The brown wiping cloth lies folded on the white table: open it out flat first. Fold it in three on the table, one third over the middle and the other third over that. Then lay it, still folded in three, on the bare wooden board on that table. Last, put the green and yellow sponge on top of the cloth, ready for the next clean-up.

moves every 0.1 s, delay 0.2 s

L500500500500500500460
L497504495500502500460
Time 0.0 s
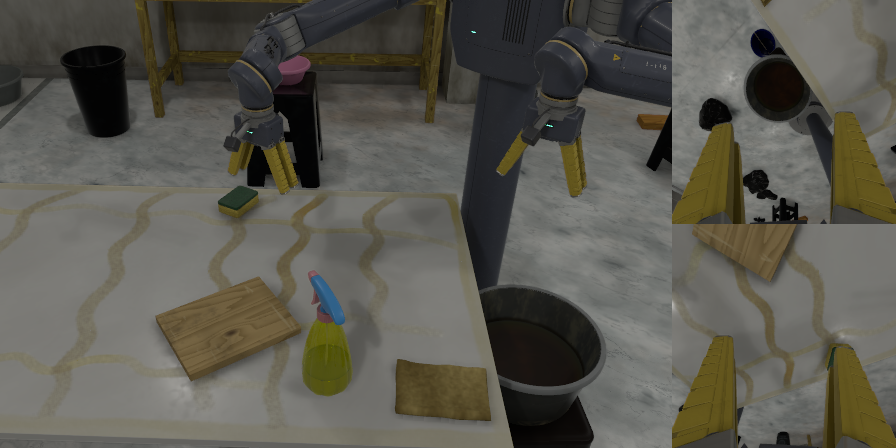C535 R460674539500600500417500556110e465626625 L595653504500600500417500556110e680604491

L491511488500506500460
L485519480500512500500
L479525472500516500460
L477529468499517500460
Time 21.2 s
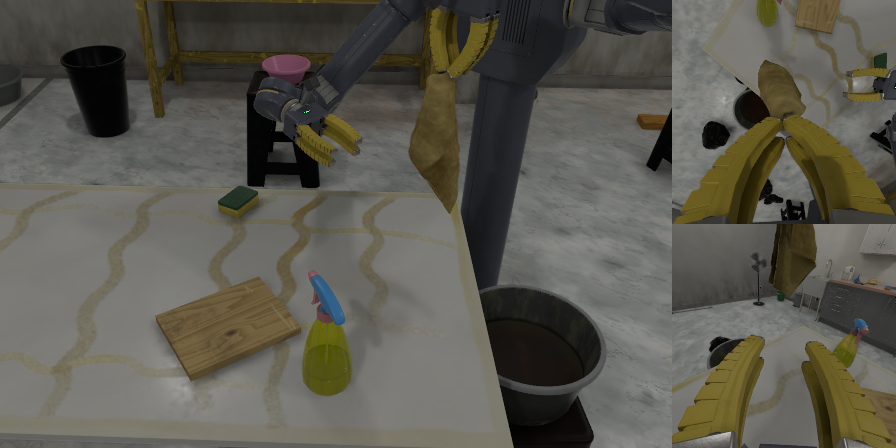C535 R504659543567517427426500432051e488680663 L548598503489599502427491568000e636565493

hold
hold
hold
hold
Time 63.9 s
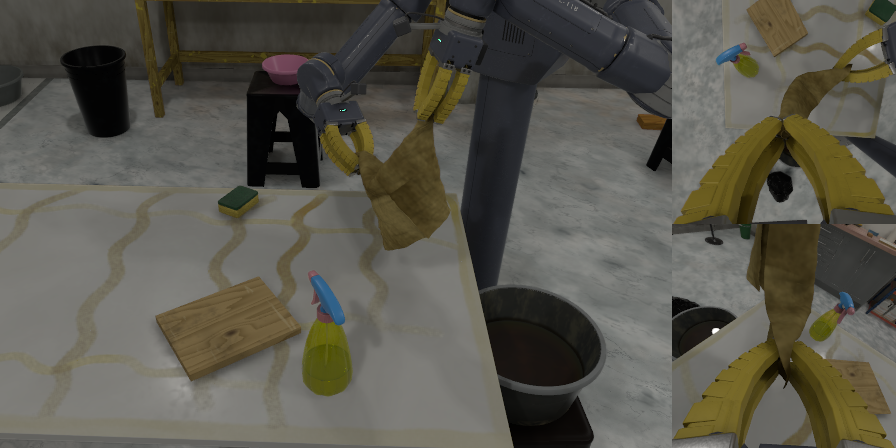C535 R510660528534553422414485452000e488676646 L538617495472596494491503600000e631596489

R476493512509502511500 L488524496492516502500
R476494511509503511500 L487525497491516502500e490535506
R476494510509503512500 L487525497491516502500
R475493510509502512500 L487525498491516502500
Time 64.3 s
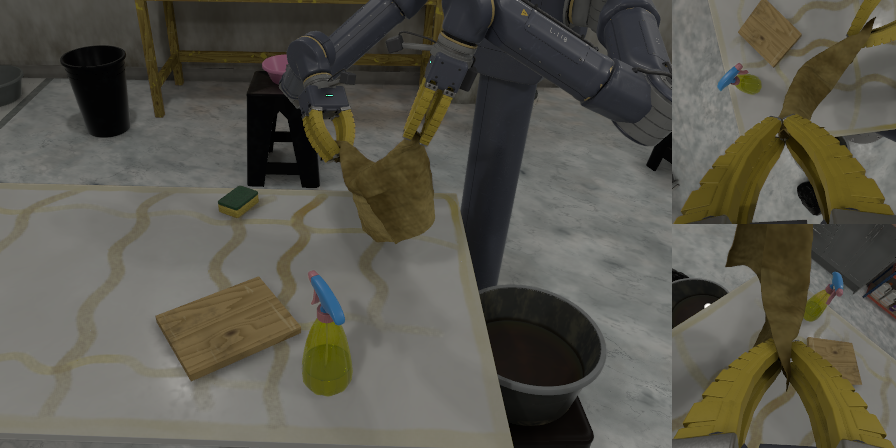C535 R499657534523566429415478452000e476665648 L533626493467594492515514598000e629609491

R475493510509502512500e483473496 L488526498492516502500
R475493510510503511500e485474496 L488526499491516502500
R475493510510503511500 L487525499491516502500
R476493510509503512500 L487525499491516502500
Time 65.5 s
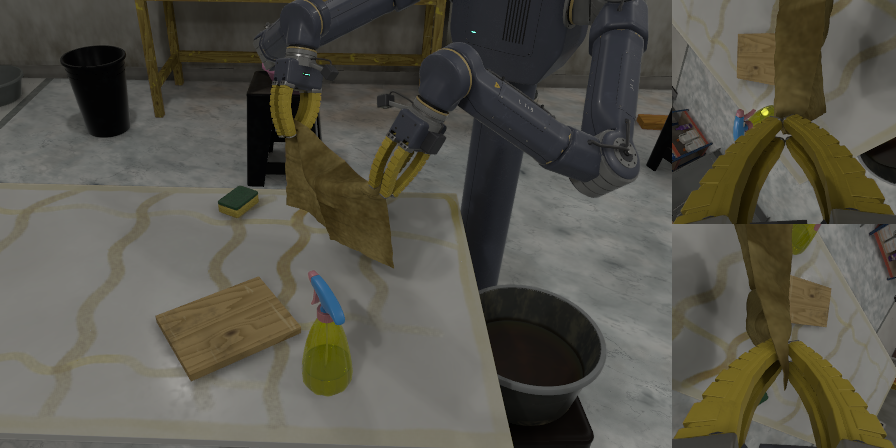C535 R476650544487587451423461450000e461639646 L520650492455588487560541569000e621642502

hold
L501500500
hold
hold
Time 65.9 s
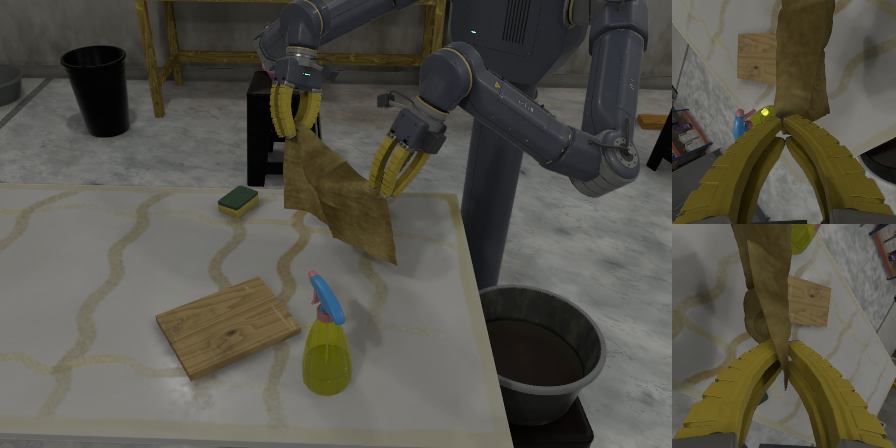C535 R476650544487587451422461450000e461639646 L520650492455588487560541569000e621642502

hold
hold
hold
hold
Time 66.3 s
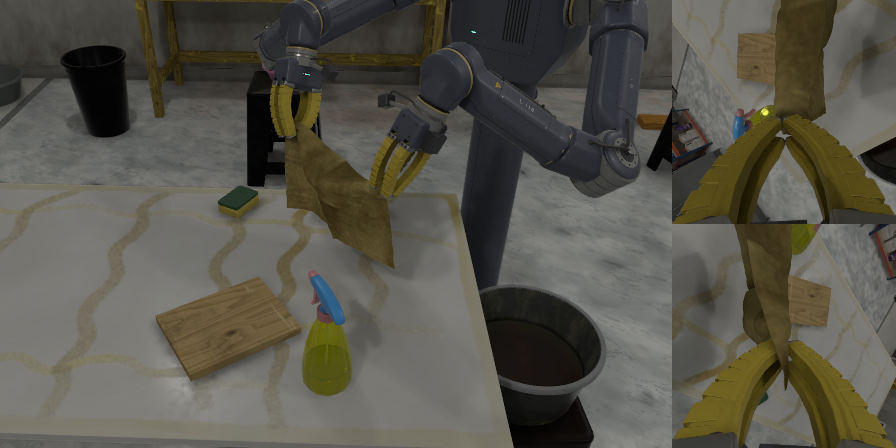C535 R476650544487586451422461450000e461639646 L521650492455588487560541569000e622642502

hold
hold
hold
hold
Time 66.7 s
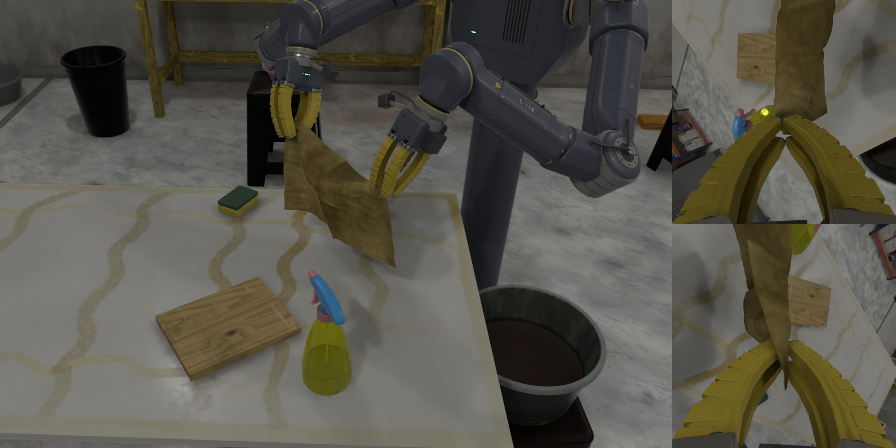C535 R476650544487586451422461450000e461639646 L521650492455588487560541569000e622642502

hold
hold
hold
hold
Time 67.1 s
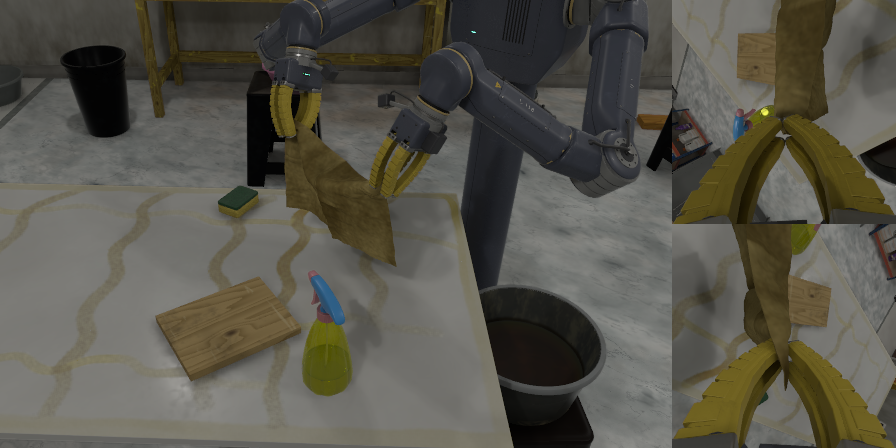C535 R476650544487586451422461450000e461639646 L521650492455588487560541569000e622642502

hold
hold
hold
hold
hold
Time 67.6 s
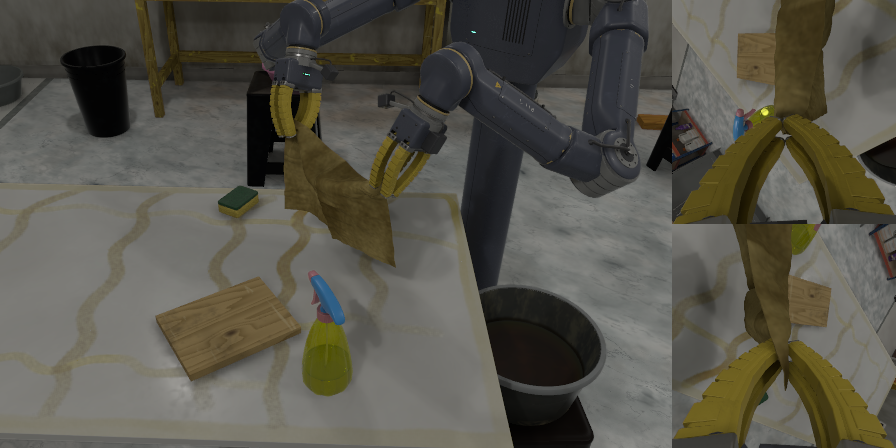C535 R476650544487586451422461450000e461639646 L521650492455588487560541569000e622642502

hold
R498510500501500502500 L499511499499501498500
R496522499502501505500 L497523497497501497500
R494532498503501507500e509520499 L496533496495500496500
R495536499503501508500e511523499 L497536497494500496500
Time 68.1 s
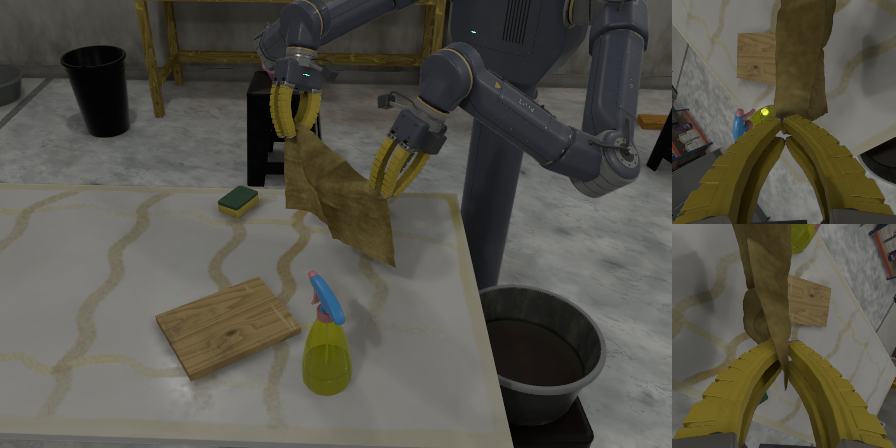C535 R475651544486587452423460450000e461639646 L521652491456589487561541568000e621642502

R499538502503501507500e511523503 L501539500496501496500
R503538505502501506500 L505539504497501496500
R508536509500501504500 L511537509499500496500e508521510
R513534513 L515535513501500496500e511520509
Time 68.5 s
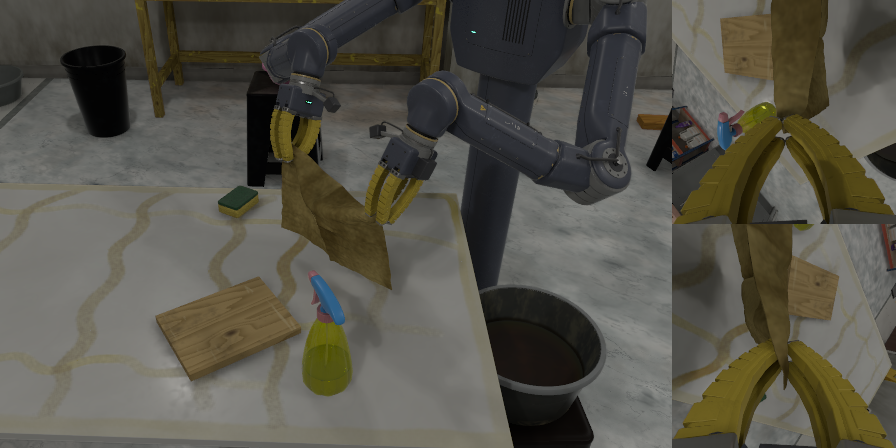C535 R474666543477587456426455449000e465648646 L520667490461590481564541565000e621650506

R516532515499500501500 L517533514502500496500e514518508
R517532515499500501500 L518532515502500496500
R518531515498500501500 L519531517503500495500
R519530516 L520530517503500494500
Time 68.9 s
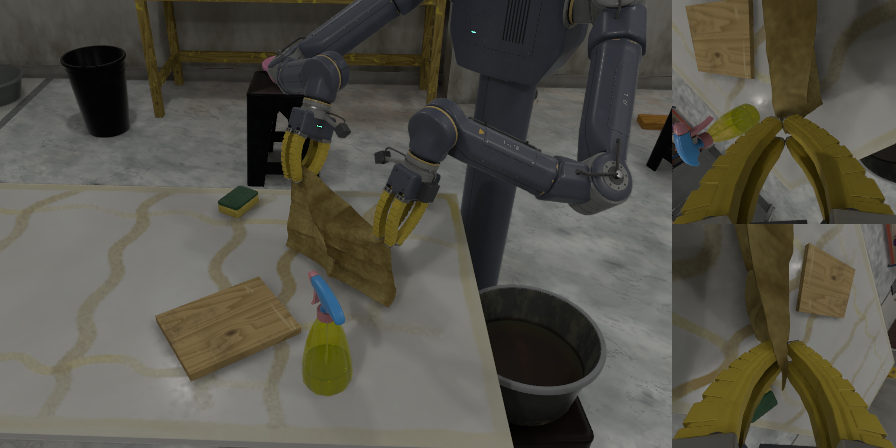C535 R479681548473586456428452450000e469657652 L525682495466592482566537565000e626658510

R520529517499500501500 L521529518504500493500
R520527518498500501500 L522528519504500493500
R521527519498500501500 L523527520504500492500
R521527519498500501500 L524526520505500492500e510509505
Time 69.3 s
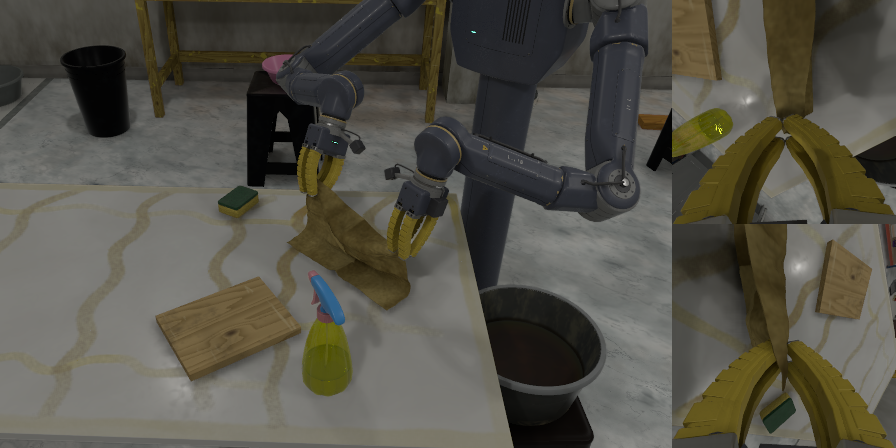C535 R486694555472584454428450451000e474666660 L534695502474595485569529567000e632663512

R521526518498500501500 L523525520505500492500e510509506
R522526519498500501500 L524526521505500491500
R523525520498500502500 L523523521505500490500
R523524520498500502500 L524522520506500489500
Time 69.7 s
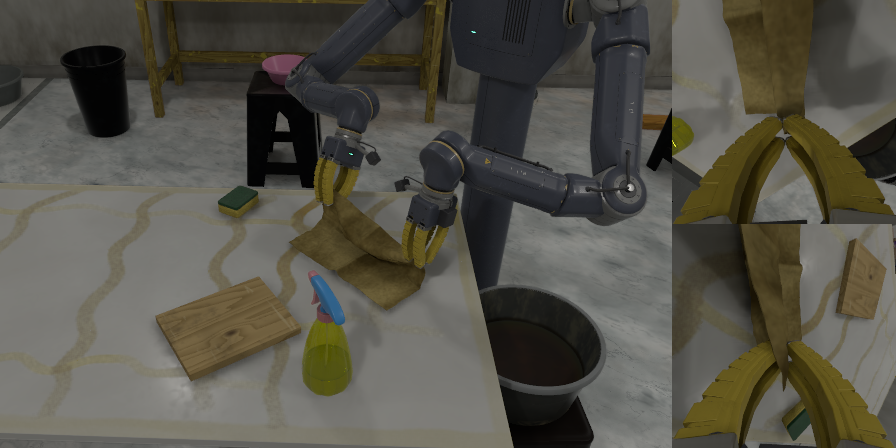C535 R496705563471583452429447453000e480673669 L544706511484598492571517568000e637667514

R524523520498500501500 L524519519508500487500
R523521520498500501500 L523517519509500485500
R520518517498500501500 L518513516508500487500
R515513514 L514509512506500490500e494497498
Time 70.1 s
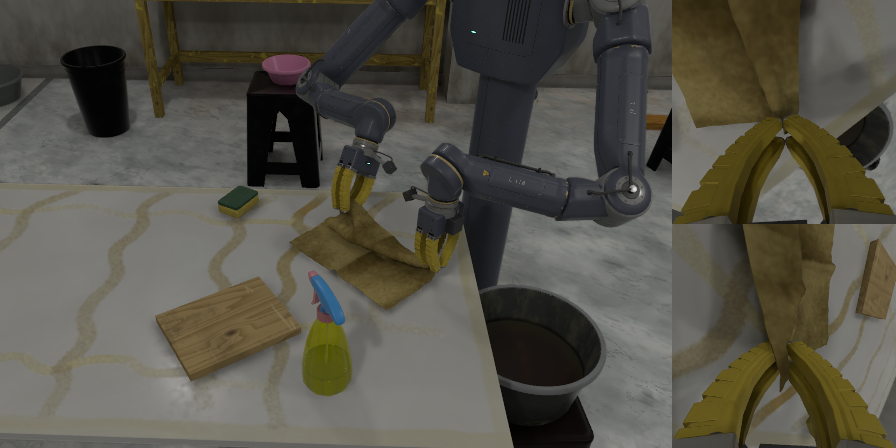C535 R505715571469580449430444455000e486680678 L554715519500600500572500569000e639667514

R508507507499500500500 L508504506503500494500
L503502503
R500500500
hold
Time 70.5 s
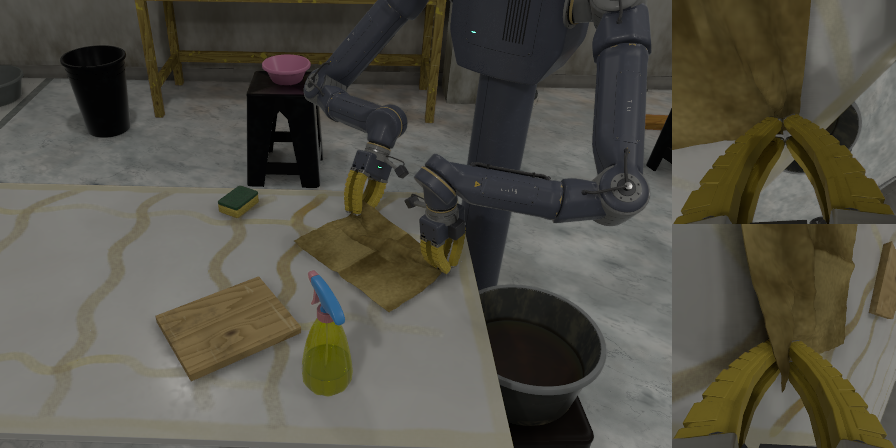C535 R512721577468579447431443456000e491683684 L560720525515599508571483568000e637666513

R500500500500500500535 L500499500500500500540
R501500501 L501500501
R502500502 L503500502
R505502505 L505500503
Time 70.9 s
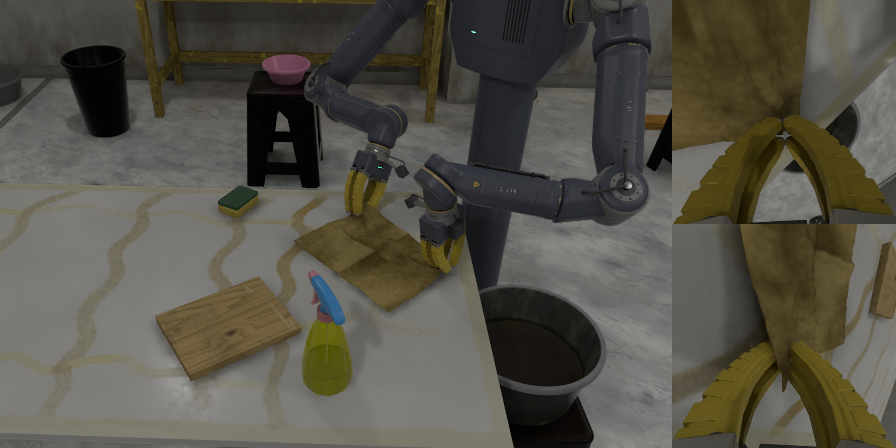C535 R512721577468579447431443456002e491683684 L560720525515598508571483568000e637666513

R507503508 L506500504
R510504512 L507498504
R512504515 L508495504
R513498518501500499500 L508490504
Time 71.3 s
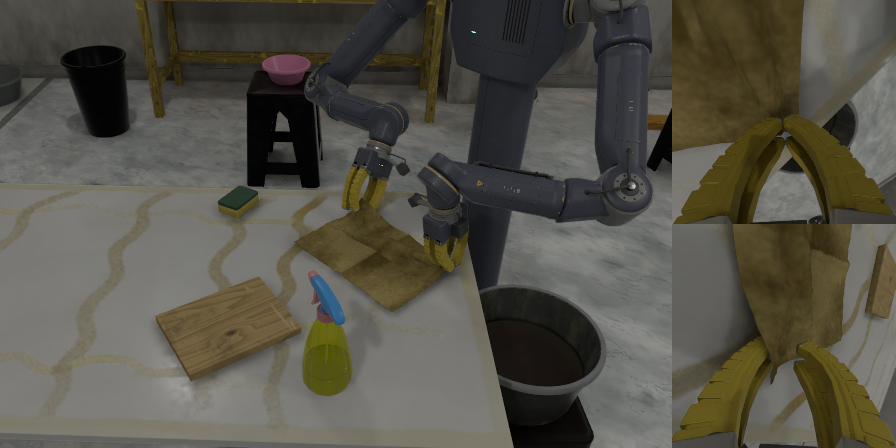C535 R513719578467578447432441456029e491683685 L563720526515598508571483568000e639666512

R511491519 L507483504
R507478517 L504472503
R502465513 L501463502e496474483
R497460512 L497459500e491471482
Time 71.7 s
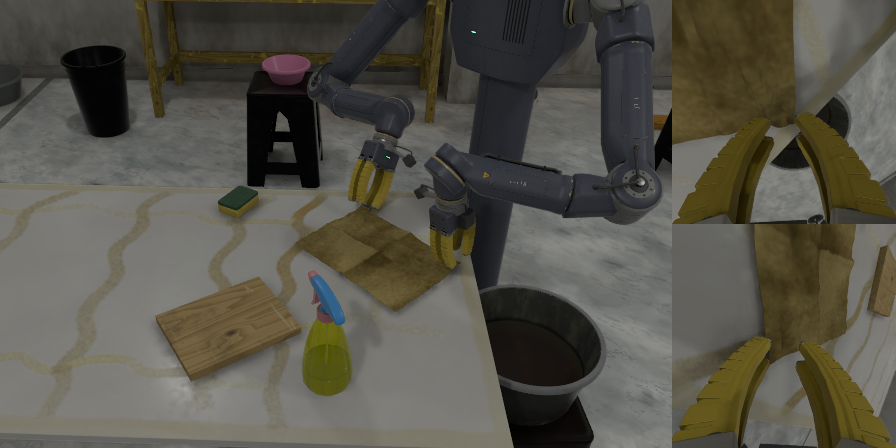C535 R517717584468579447432442456035e493684689 L565715528515599508571483568031e641663510

R493462510 L494461500e488470484
R494476506 L495476499
R498491502 L498491500
hold
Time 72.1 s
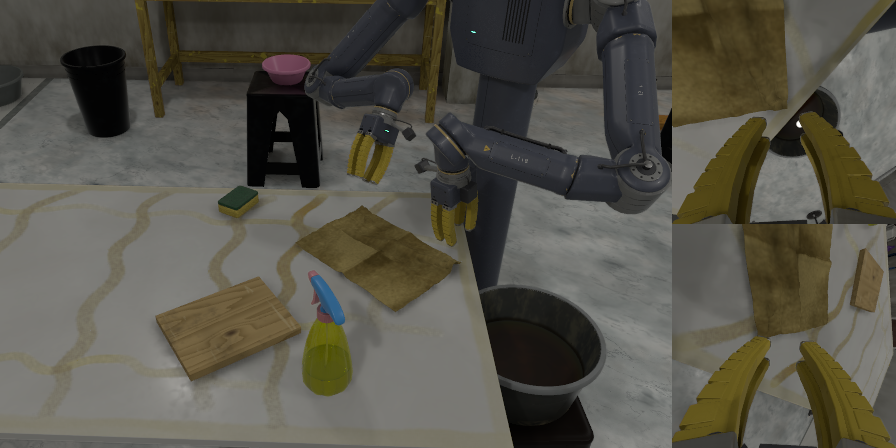C535 R516701590468579447431442456036e491682690 L564698528515599508571484568041e639651503

hold
hold
hold
R495499501502498500504 L494501503500496500500
R490498503503495500500 L487501507499492500500
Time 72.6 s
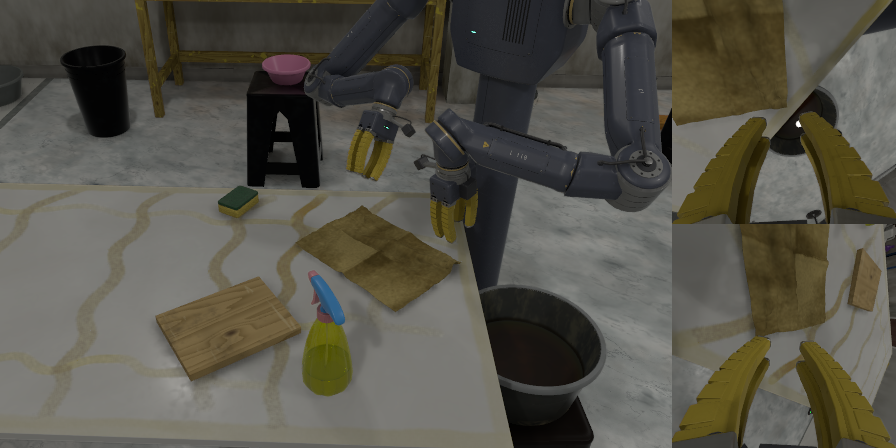C535 R516700590468579447431442456036e491682689 L564697528515598508571483568041e638649502

R483497505505492500500 L480500511498488500500
R480496507507489500500 L476500513498484501500
R477495508508488500500 L474501515498482501500e477502506
R476495508508488500500 L474501516498482501500e476503507
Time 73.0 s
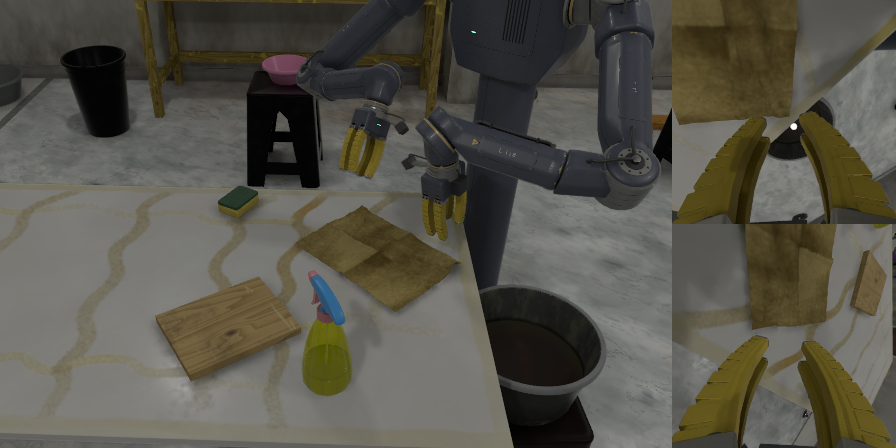C535 R511699591472582449436445447041e485677691 L558697532514599509561484578041e633648502

R476495508508488499500 L473501515498483501500e476501507
R475495508508488499500 L473502515498482501500e476500507
R475495509508488500500 L474503515498482501500e477501508
R475495508508488500500 L474503515498483501500e477502509
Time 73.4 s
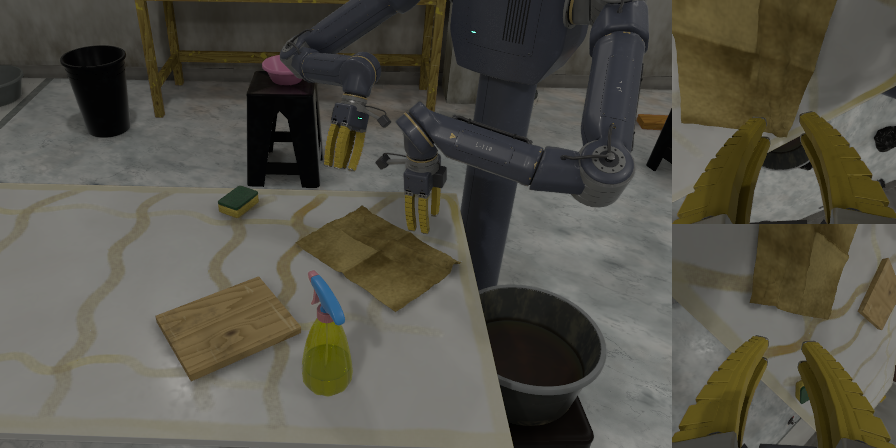C535 R500697595481587455446453430041e473663696 L547698538511599509539487591041e623649505

R476494507508488500500 L474504515498483501500e477502510
R476494507508487500500 L474504515498482501500e477502511
R476494507508487500500 L474505515498482501500
R475495507508488500500 L474506515498482501500
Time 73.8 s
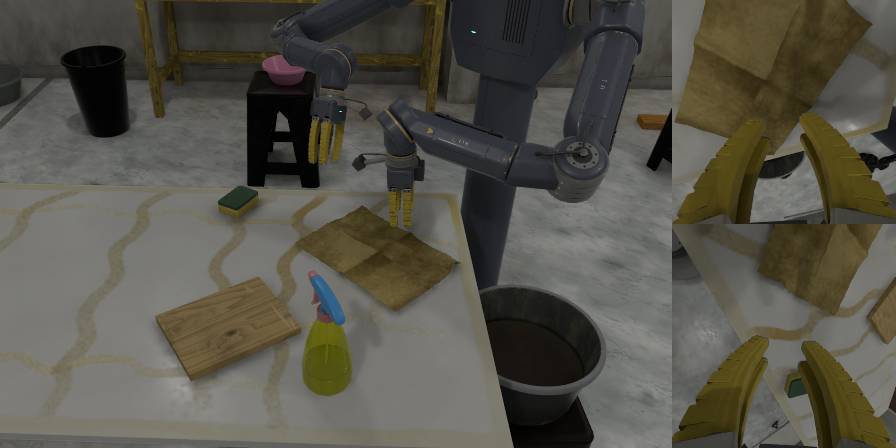C535 R490695598488592463460462417041e466651700 L536699545508599509514490599041e612649509

R475494506508488500500 L474507515497483502500
R476494505508488500500 L475506514497483502500
R475493505508488500500 L475507514498482501500e479505516
R475494505508488500500 L474508514498482501500
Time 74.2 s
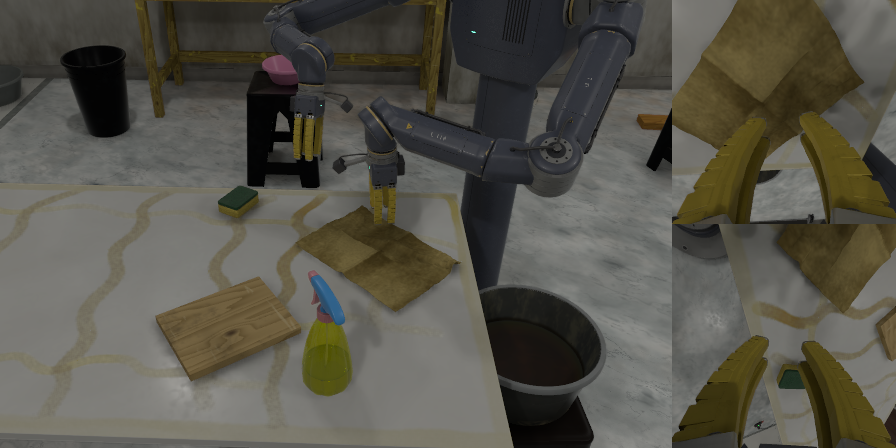C535 R480692601494596472477472407041e462642701 L525702551505600507488494599041e603649514

R475494505508488500500 L475509515498483501500
R475494504508488500500 L475510515498483501500
R475493503508488500500 L475510514498482501500
R475493503508488501500 L475510514497482502500
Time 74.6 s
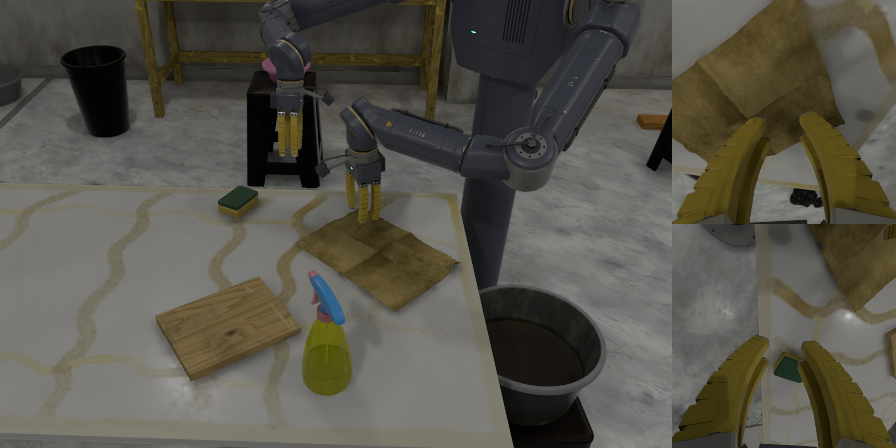C535 R469689603499599483494483402041e459637699 L514706557503600505463497593041e593650521

R476493503508488501500 L476510514497483502500
R478494503508489501500 L477510514498484501500e482505522
R482495502506492500500 L481508511499486501500
R488497501504495500500 L487505508499490501500
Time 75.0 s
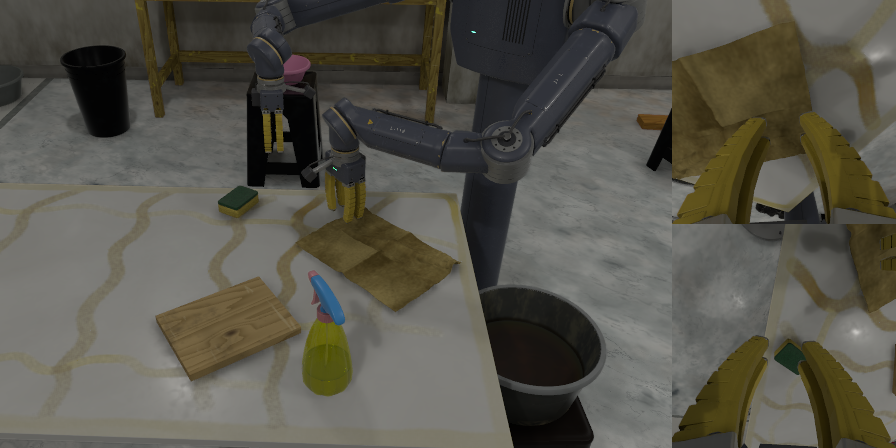C535 R459687605500600495512495401041e457633695 L503710563501600502440499580041e584651529

R494498500502497501500 L494502503
hold
L500500499
hold
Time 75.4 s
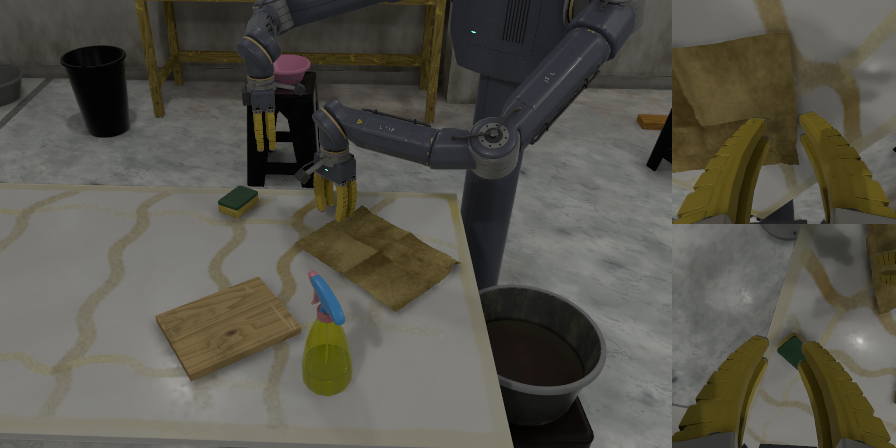C535 R454685605500600500519500402041e456632691 L499712566500600501431500573041e579652535

L499501500
L498509501
L497516501
L497520501
L498519501
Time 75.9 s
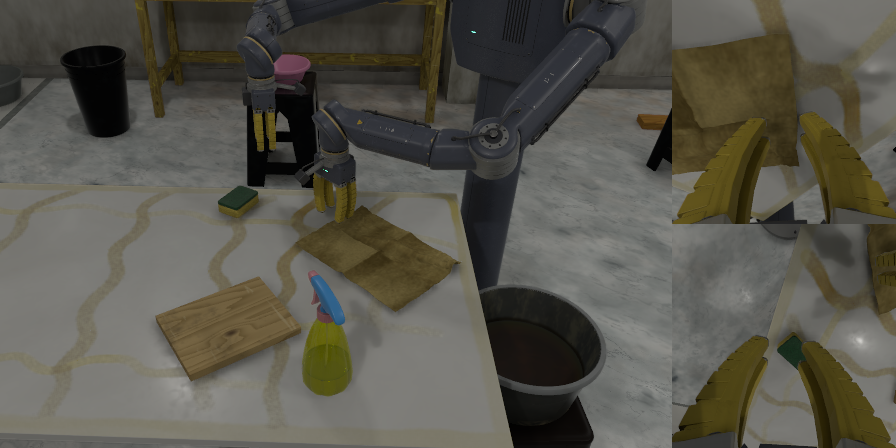C535 R454685605500600500519500402041e456632691 L498713566500600501431500573041e579653536

L499517501
L499515500
L500509500
hold
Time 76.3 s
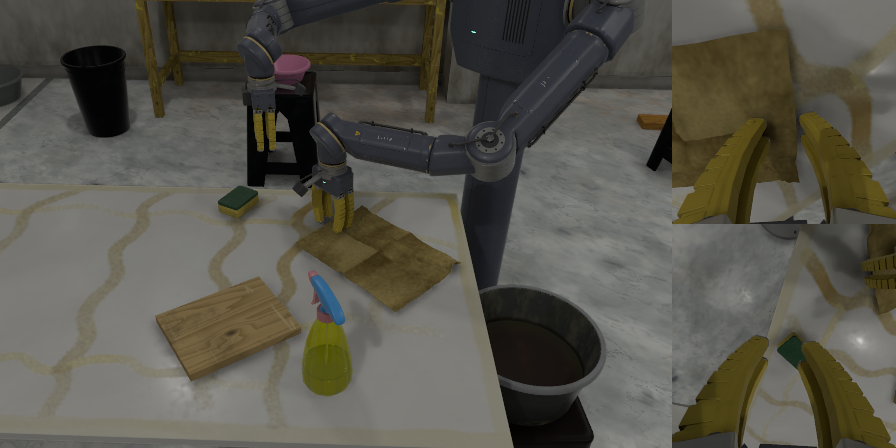C535 R454685605500600500519500402041e456632691 L497721567500600501431500573041e579656540

L500501500
hold
L500501500500500500460
L500503500
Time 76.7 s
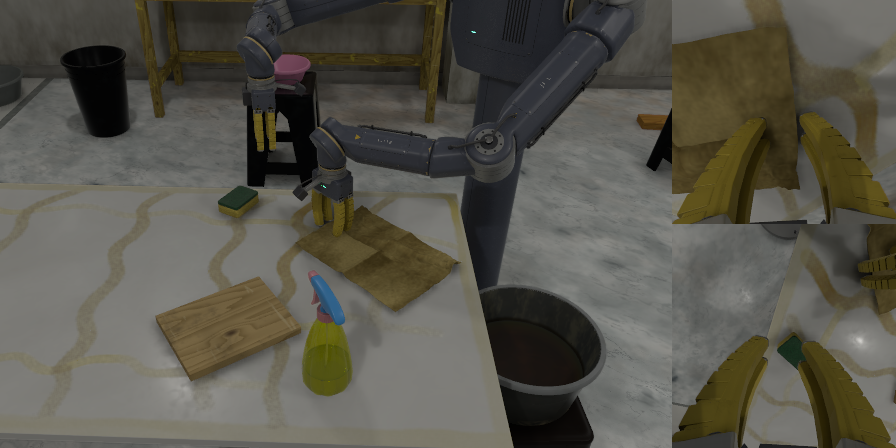C535 R454685605500600500519500402041e456632691 L497723567500600500431500573041e579657540

L500504500
hold
hold
L501504501
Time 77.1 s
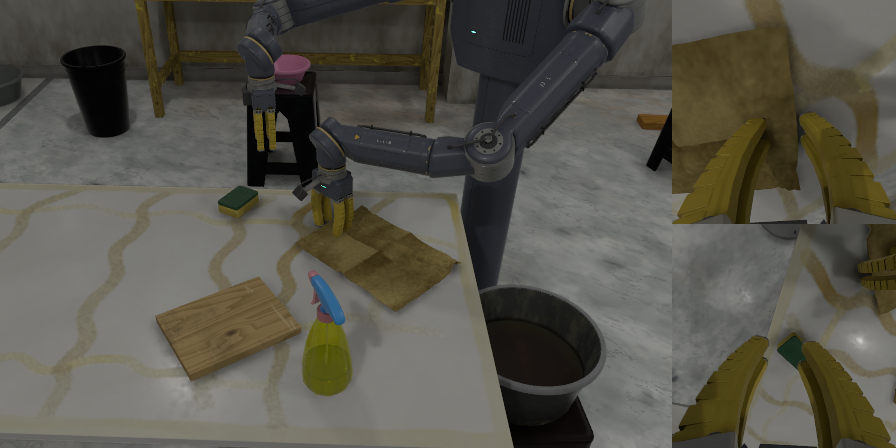C535 R454685605500600500519500402041e456632691 L497724566501600500431500573038e579657541

hold
L500502500
L500502500
L500503500
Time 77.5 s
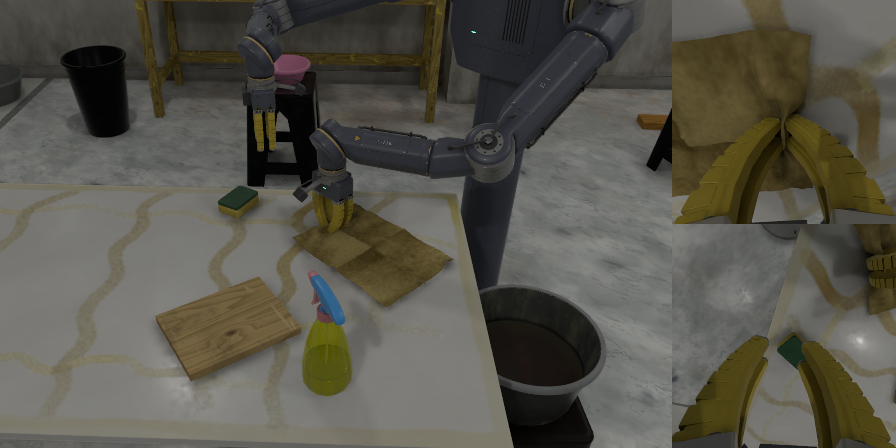C535 R454685605500600500519500402041e456632691 L497724567500600500431500573001e579658541

hold
hold
L500504500
hold
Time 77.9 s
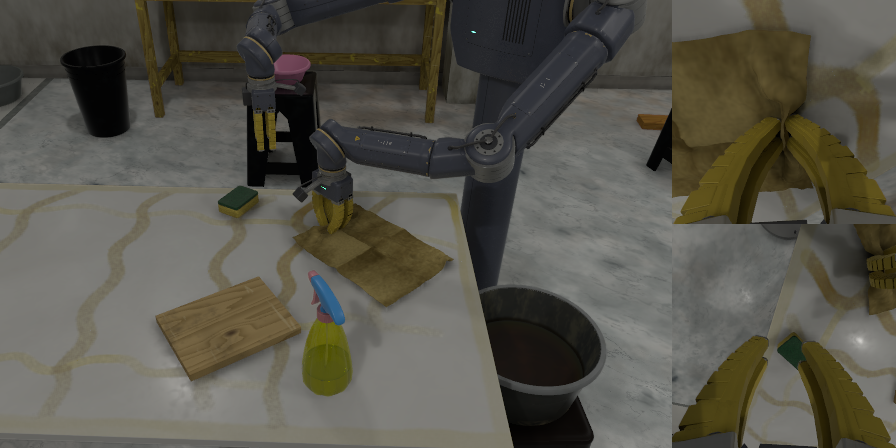C535 R454685605500600500519500402041e456632691 L497724567500600500431500573001e579658541

hold
L502495498503500504500
L504485496507500507500
L507478492510499510500
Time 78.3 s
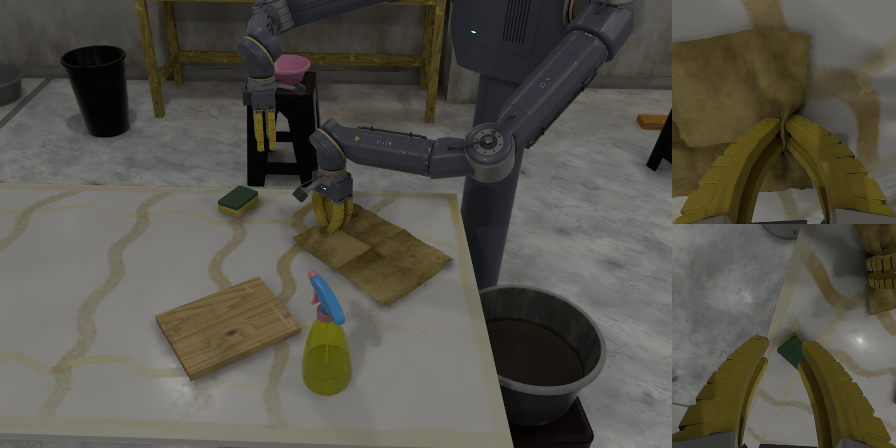C535 R454685605500600500519500402041e456632691 L497724567500600501431499573001e579658541

L509475491512500511500
L512477488513500512500
L514479486513500512500
L516484484513500512500
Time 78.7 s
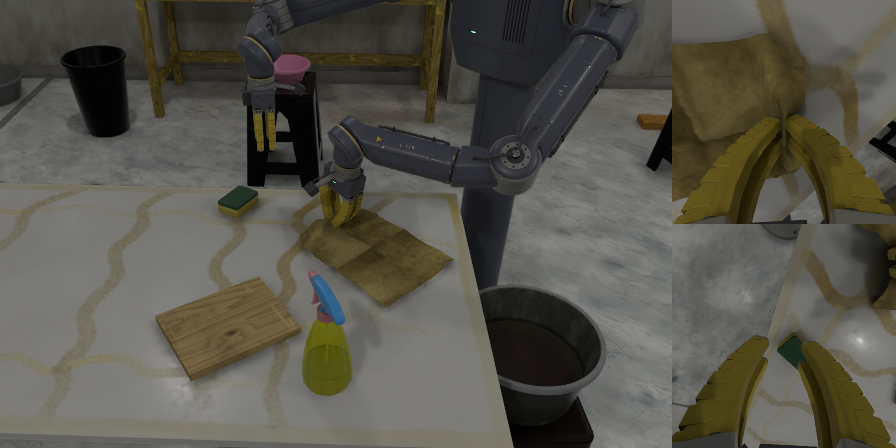C535 R454685605500600500519500402041e456632691 L500715563485598515433479571001e590660531

L517487482513500512500
L519492481514500512500
L519495481514500512500e545520496
L519500481513500512500
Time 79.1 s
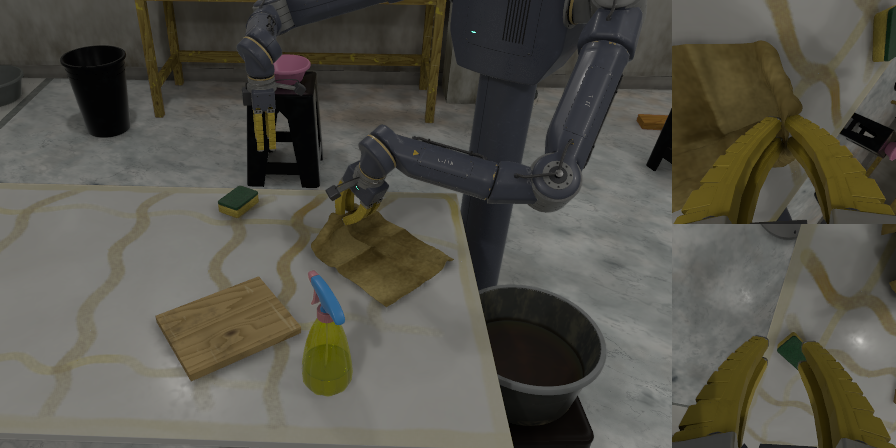C535 R454685605500600500519500402041e456632691 L507708556468589533439455565001e608665522

L518503481512500512500
L517508482512500512500
L516512484513500512500
L515517485512500512500
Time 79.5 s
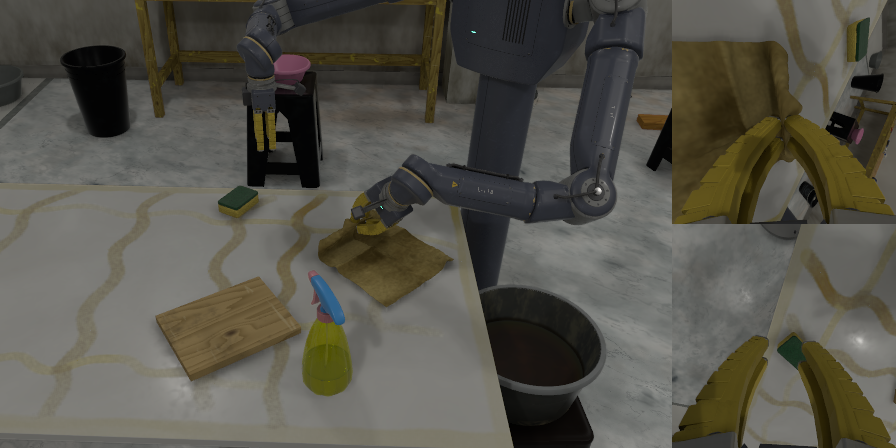C535 R454685605500600500519500402041e456632691 L515709548454575548448434554001e626672521

L514521485510500510500
L510523489506500506500
L506520494
L503512498
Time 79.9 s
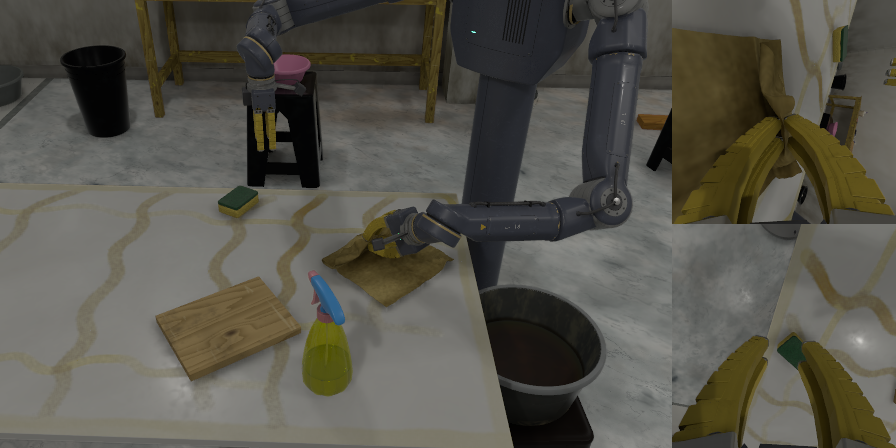C535 R454685605500600500519500402041e456632691 L521716541444558559460419542001e637680526

hold
hold
L500500500
hold
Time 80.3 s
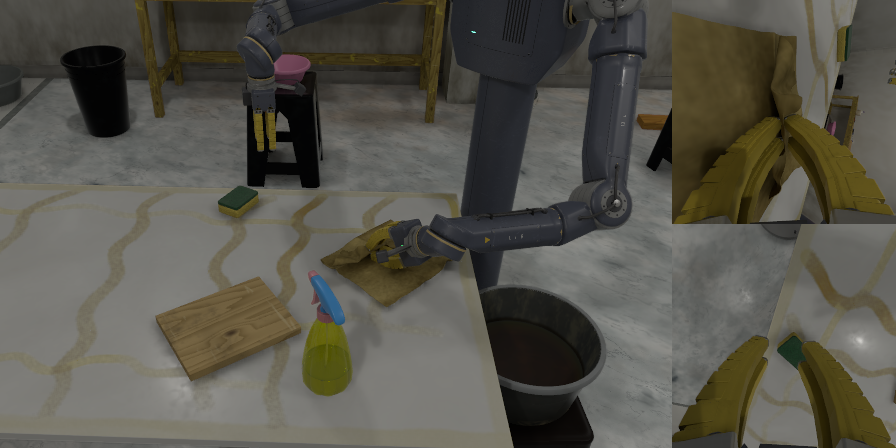C535 R454685605500600500519500402041e456632691 L522720540444557560461418541001e639682528

hold
hold
hold
hold
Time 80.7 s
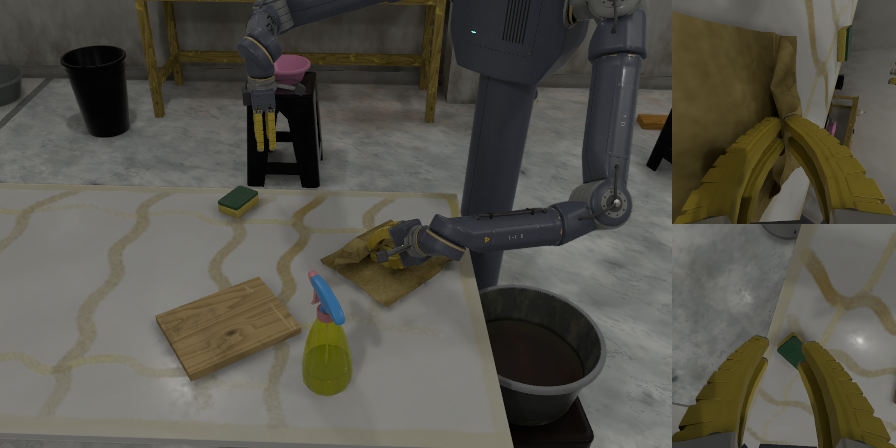C535 R454685605500600500519500402041e456632691 L522720540444557559460418542001e639682528

hold
hold
hold
hold
hold
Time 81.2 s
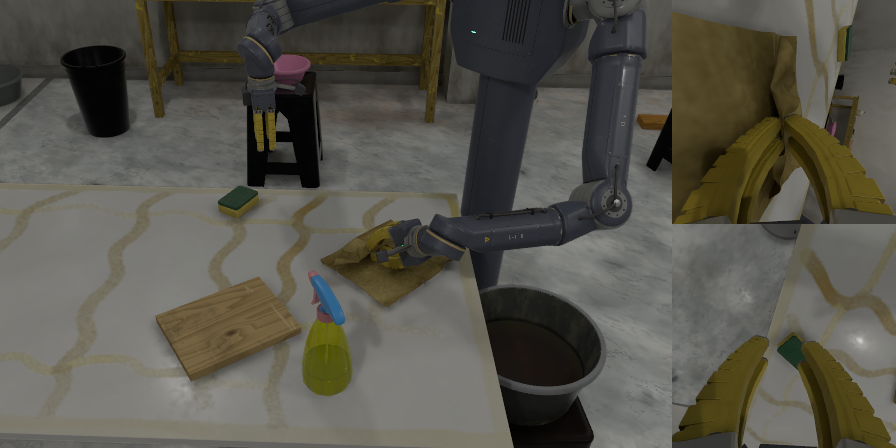C535 R454685605500600500519500402041e456632691 L522720540444557559460418542001e639682528

L501500499500500500530
L502500498
L502500497
L502499498
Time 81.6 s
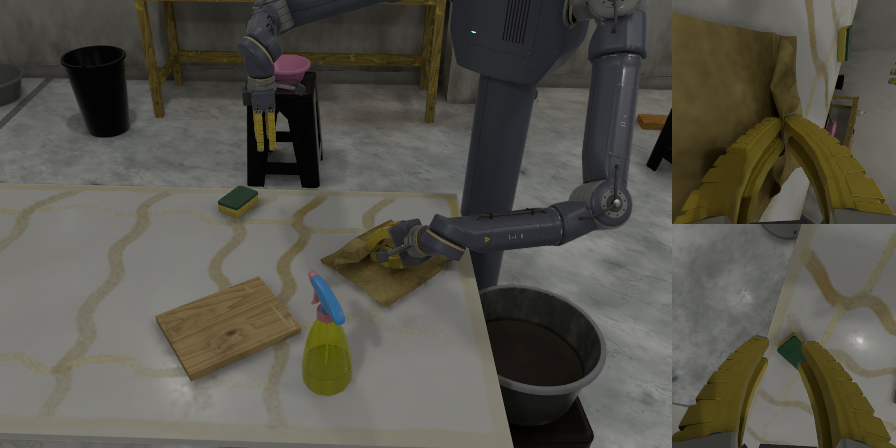C535 R454685605500600500519500402041e456632691 L522720540444557559460418542001e639682528

L503498497
L506500495
R500500500 L507503494497500497500
L507503494494500494500
